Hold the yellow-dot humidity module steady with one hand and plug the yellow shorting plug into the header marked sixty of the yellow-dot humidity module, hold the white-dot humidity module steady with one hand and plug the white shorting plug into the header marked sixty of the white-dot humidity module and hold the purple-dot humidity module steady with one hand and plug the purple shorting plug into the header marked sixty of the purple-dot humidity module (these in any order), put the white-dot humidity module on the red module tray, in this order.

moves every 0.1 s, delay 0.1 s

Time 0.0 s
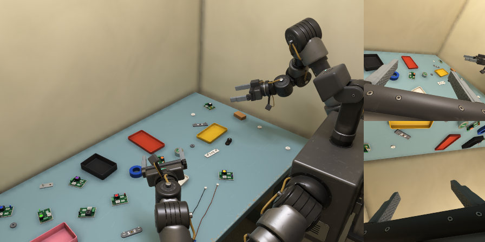C532 R558675590410533527470497405110e611595555 L486670474486509599597483515110e510701358

hold
R500499500 L500499500
R500495500e500495500 L500495500e500495500
R500490500e500490501 L500490500e500490500
R500485500e500485501 L500484500e500484500
R501481500e500481500 L501481500e500481500
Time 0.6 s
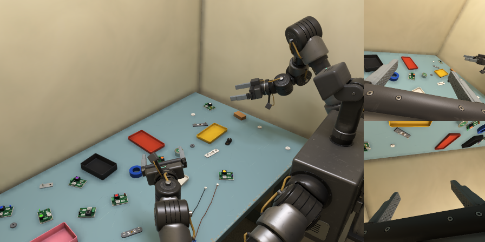C532 R558672590410533527470497405110e611592555 L486667474486509599597483515110e510698358

R500476500e500477497 L500476500e499477500
R500472500e500474493 L500472500e498474501
R500474500e500476496 L500474500e499475500
R500476500e500477498 L501477500e500477500
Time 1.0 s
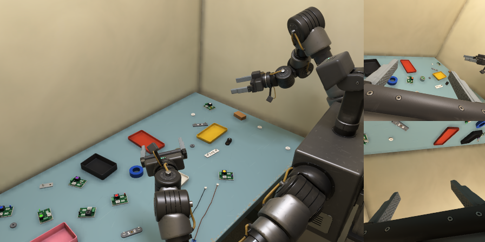C532 R558662590410533527470497405110e611581553 L486657474486509599597482515110e510687358

R500479500e500478500 L500479500e500479500
R500480500e500479501 L500479500e500479500
R500479500e500479501 L500479500e500479500
R500478500e500478500 L500478500e500478500
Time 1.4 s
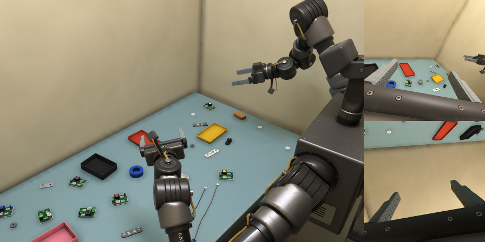C532 R558654590410533527470497405110e611575553 L486649474486509599597482515110e510681358

R500478500e500478500 L500479500e500478500
R500478500e500478500 L500479500e500479500
R500479500e500479501 L500479500e500479500
R500478500e500479500 L500478500e500478500
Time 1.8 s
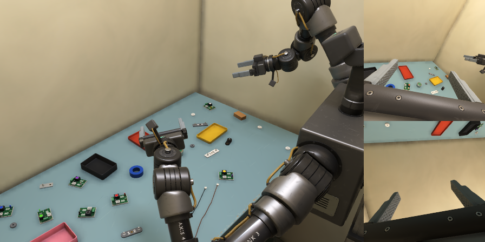C532 R558644590410533527470497405110e611563553 L486639474486509599597483515110e510669358

R501479500e500479501 L500479500e500479500
R500478500e500478501 L500478500e500479500
R500479500e500478502 L501479500e500479500
R500478500e500478500 L501478500e500477500
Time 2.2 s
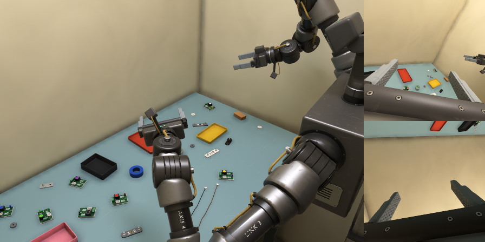C532 R558636590410533527470497405110e611557553 L486631474486509599597483515110e510663358

R500479500e500479500 L500478500e500478500
R500478500e500479500 L500478500e500478500
R500478500e500478500 L500478500e500478500
R500478500e500478500 L500478500e500478500
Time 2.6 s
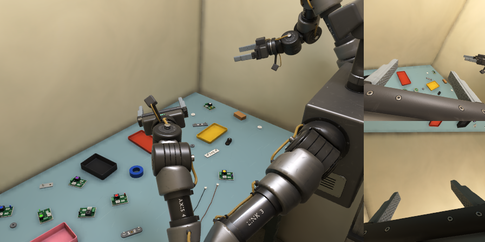C532 R558626590410533527470497405110e611545553 L486621474486509599597482515110e510651358

R500478500e500479500 L500479500e500479500
R500480500e500480502 L500481500e501480500
R500484500e500483507 L500484500e502483500
R500490500e500488508 L500489500e502488500
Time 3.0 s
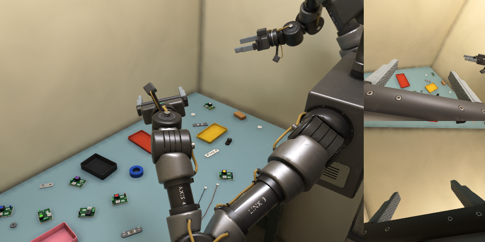C532 R558617590410533527470497405110e611537554 L486612474486509599597483515110e510643358

Re500494504
R500499500
R500499500 L500499500
hold
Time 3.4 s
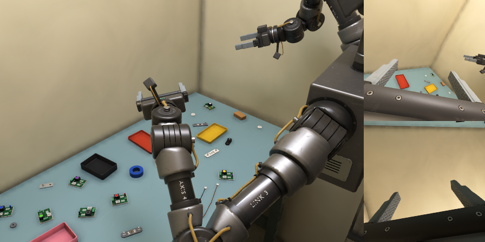C532 R558615590410533527470497405110e611535555 L486611474486509599597482515110e510642358

hold
R500503502502499499460 L499503498499500499500
R500507505505498497460e503500506 L498507496498499498500
R500513508510497494460e505502509 L496513494496498496500
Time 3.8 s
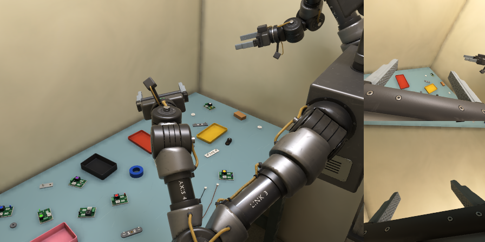C532 R558616591410534527471499404110e611536557 L486611473486510599597482515110e511641357

R500517510513496492460e499505509 L495517491495498494500
R500521512515495490473e491510507 L494521489494498493500
R499523513516495489500e487512506 L493522488494497494500
R498523514517495489500e483515504 L493523488494497494500
